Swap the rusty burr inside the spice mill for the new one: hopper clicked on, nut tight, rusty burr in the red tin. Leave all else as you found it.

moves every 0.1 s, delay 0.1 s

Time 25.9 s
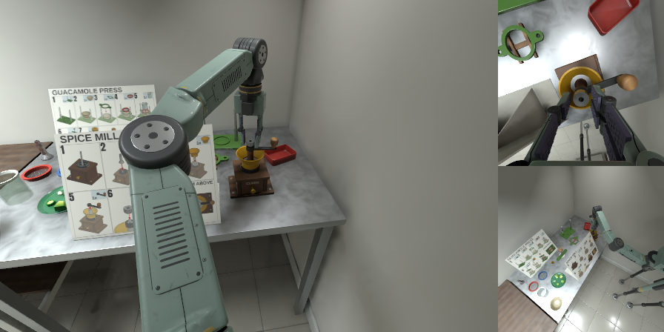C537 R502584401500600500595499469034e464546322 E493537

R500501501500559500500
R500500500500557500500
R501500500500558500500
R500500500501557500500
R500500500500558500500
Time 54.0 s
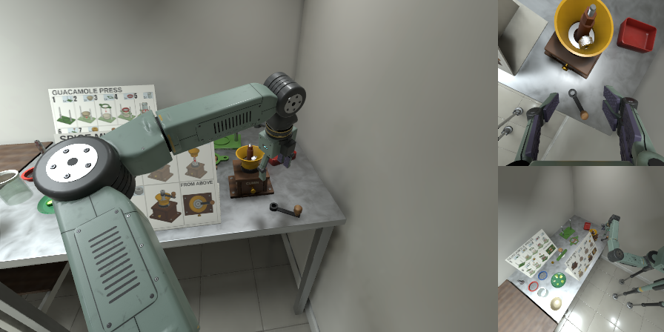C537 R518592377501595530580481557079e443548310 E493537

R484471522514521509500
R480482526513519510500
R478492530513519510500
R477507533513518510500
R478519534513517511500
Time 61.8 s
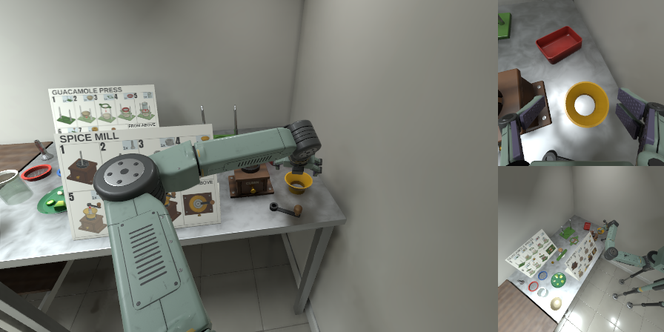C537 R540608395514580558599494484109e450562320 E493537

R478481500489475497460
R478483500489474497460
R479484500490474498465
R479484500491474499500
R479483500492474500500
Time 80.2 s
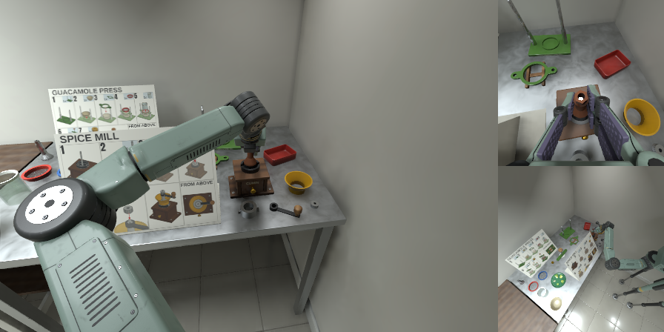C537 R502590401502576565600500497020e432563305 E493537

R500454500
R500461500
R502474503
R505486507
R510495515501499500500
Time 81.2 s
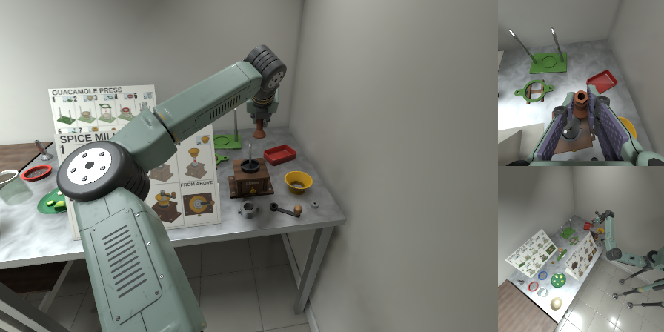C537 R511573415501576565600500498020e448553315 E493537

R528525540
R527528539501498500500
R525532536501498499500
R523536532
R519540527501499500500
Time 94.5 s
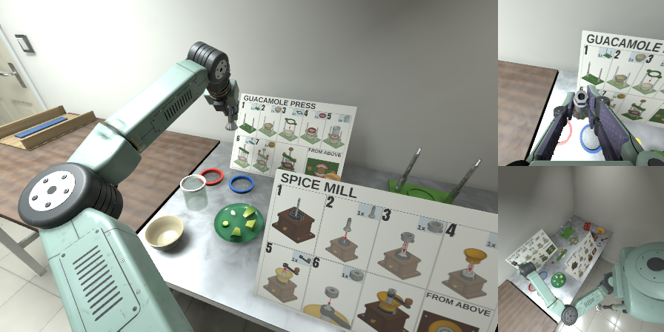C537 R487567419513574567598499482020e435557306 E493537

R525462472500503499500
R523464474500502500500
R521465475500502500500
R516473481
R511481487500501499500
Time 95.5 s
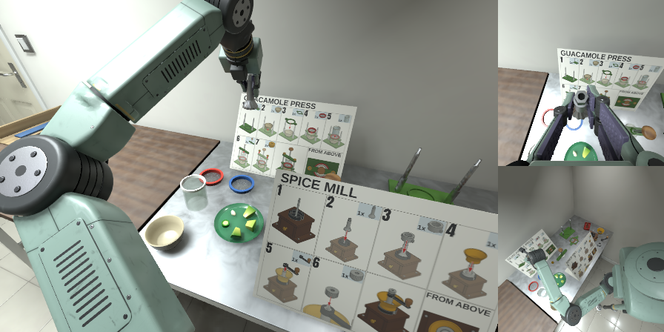C537 R502543401518573565597498476020e438544303 E493537

B495497496
B487492489
B478486480
B469480471
B461476464
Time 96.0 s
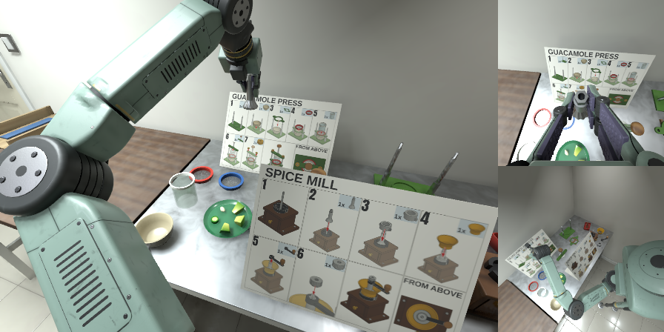C537 R502543401518573565597498476020e436544304 E493537

B453471457
B448468453
B443466448
B440465445
B440465445
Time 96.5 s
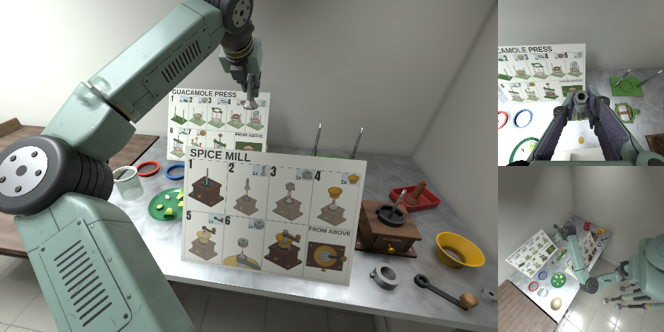C537 R502543401518574565597498476020e434544304 E493537

B440464445
B442465447
B446467451
B450470455
B457474460
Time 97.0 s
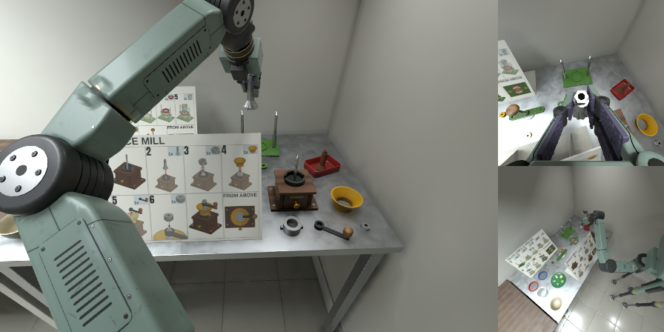C537 R502543401517573566597498476020e435544304 E493537

B465478467
B474484475
B483489484
B492495492
hold
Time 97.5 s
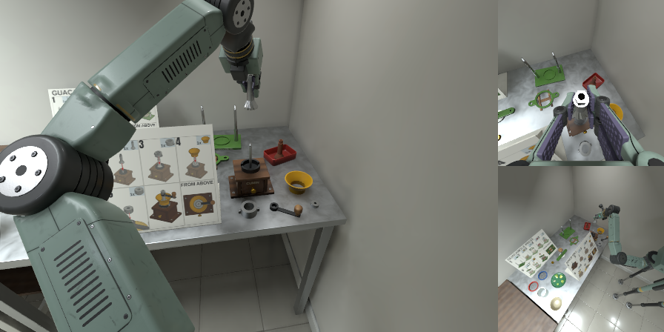C536 R502543401517573566597499476020e438544304 E493537

hold
hold
hold
hold
hold
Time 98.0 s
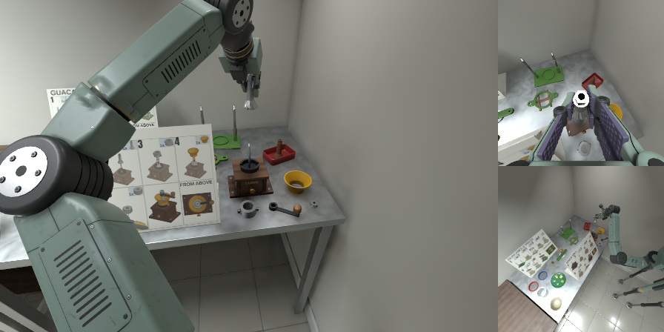C537 R502543401518573566597498476020e438544303 E493537

R500508500
R500518500
R499532500
R498541500
R498545500
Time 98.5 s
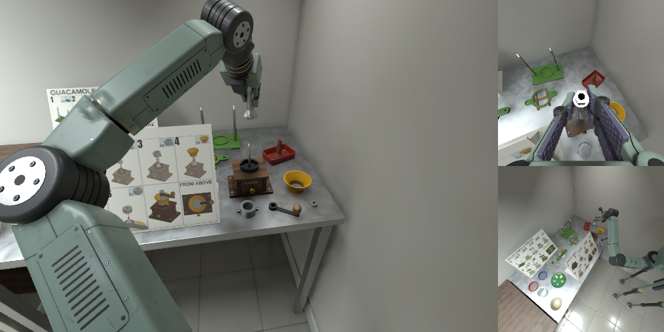C537 R502553401518573566597498476020e436547303 E493537

R499543500
R499533499500499500500
R500522499
R500510499
hold
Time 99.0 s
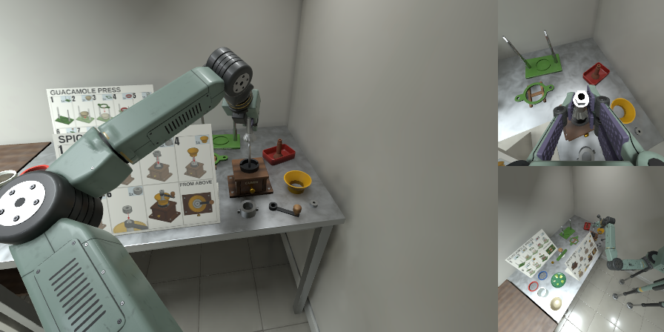C537 R501570401517573566597498477020e431557301 E493537

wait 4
R499499500
hold
hold
hold
R500503500
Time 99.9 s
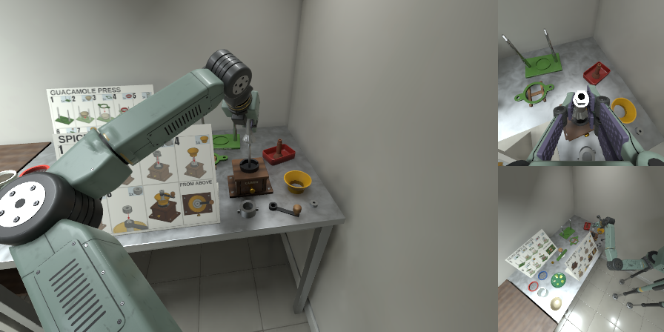C537 R501570401517573566597498477020e430557301 E493537

R500507500
R500508500
R500505500
R500503500499500500500
R500503500
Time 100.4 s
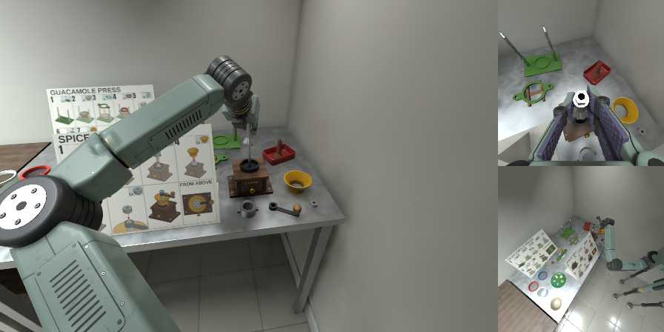C537 R501573401517573566597498477020e430559301 E493537

hold
R500501499
hold
hold
R500509500
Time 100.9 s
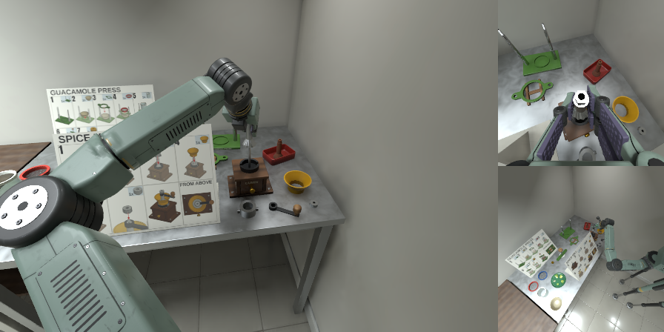C537 R501574401517574565597498477020e430559301 E493537

R500521500
R500533500
R500549500
R500553503
R500535500500500500500
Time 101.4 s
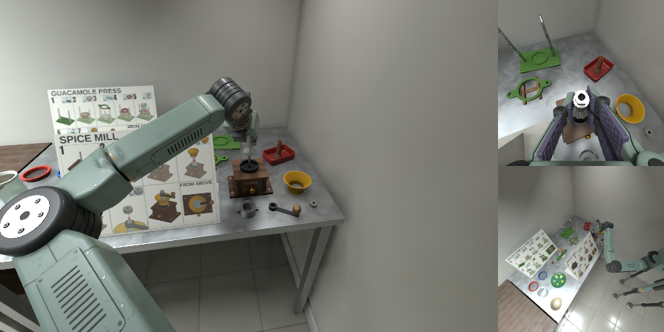C537 R501586401517574566597498477020e428565301 E493537

R500521499
R500515500
R500506500
R500501499500500500522
hold
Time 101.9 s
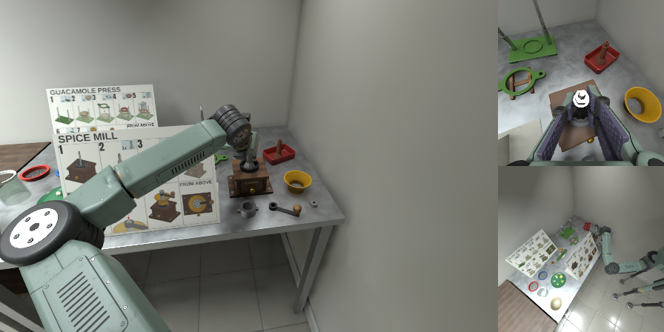C537 R501598401517574565597498477020e426571300 E493537

hold
hold
hold
hold
hold
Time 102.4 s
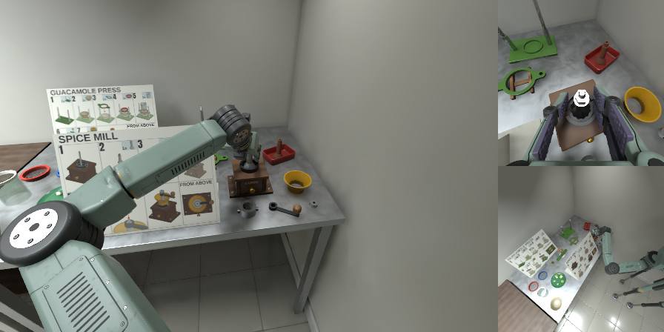C537 R501598401517574565597498477042e426571300 E493537

hold
R499490497
R498479493
R497469489
R497468487
R498475487
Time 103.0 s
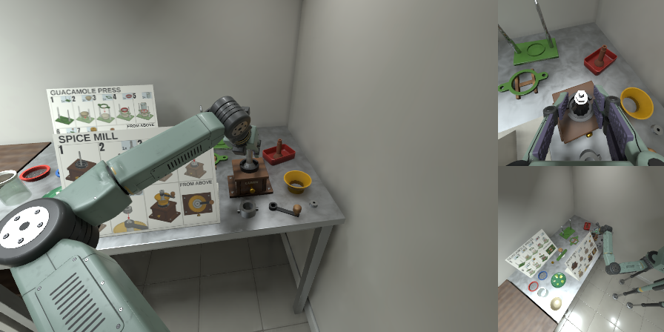C537 R500591399517574566597498477042e426567299 E493537

R499488486499499500500
R500503481499497500500
R500515473498495500530
R500526464496492501500
R501532457495490501500e492504488
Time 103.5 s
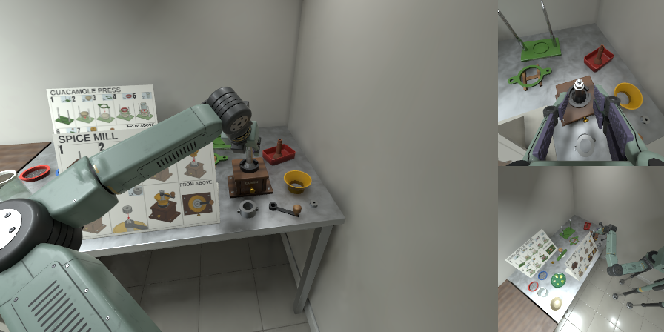C537 R500587389514574565598498481043e423564294 E493537

R502536454495488501500
R501536455495487501500
R501536458495488501500
R501534462496490501500
R501527473497493501500
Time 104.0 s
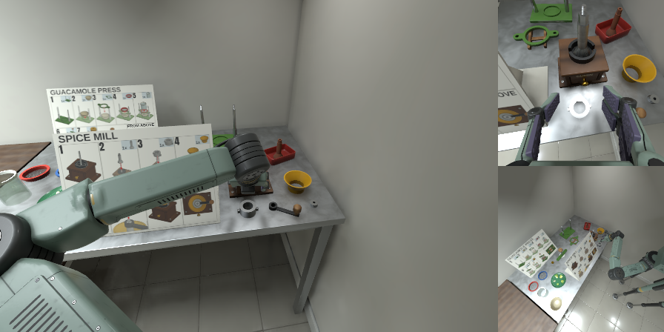C537 R500604367500579561600499501072e420565289 E493537

R501520483498496501500
R501511492
hold
R500500499
hold
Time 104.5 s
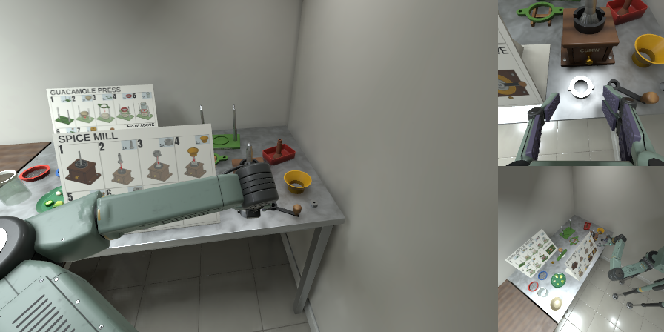C537 R501613358495581559600500508072e419567289 E493537

R500501501499500500500
R499503505496500499500
R499505510492500499500
R498509516487499499500
R498512519484500499500
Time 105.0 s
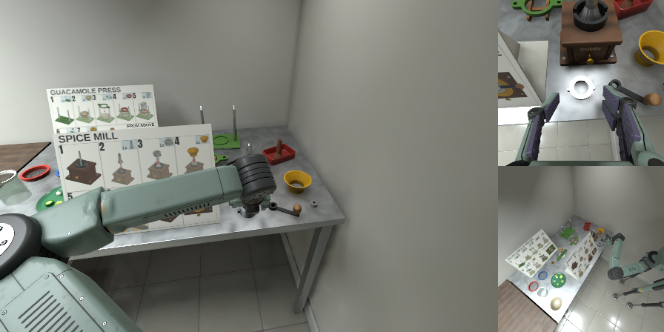C537 R500614361496585552600500508072e420567290 E493537

R498515516487500499500
R499517511492500499500
R500516506
R500512503499500500500
R500506501
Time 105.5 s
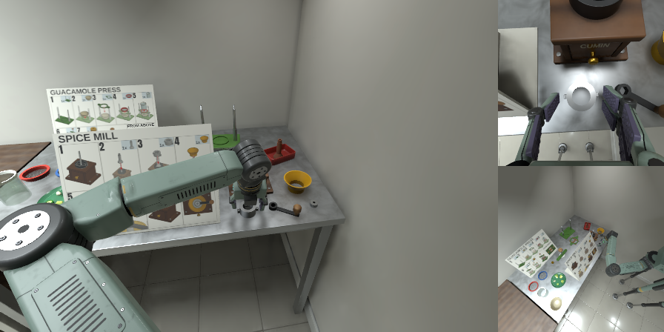C537 R500622367497593537600500509072e424569297 E493537

hold
hold
R500500500500500500466
hold
hold
hold
